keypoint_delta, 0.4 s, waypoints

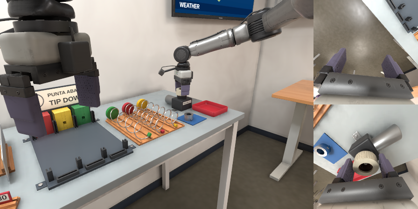R 118 252 890, 0 100 0, -26 0 97, 64. L -135 97 254, 0 100 0, 35 0 94, 94. Base. Camera 343, -1 34 94, 100 2 0

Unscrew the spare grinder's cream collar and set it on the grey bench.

R500500501470499518529499480 L500500500 B500500500
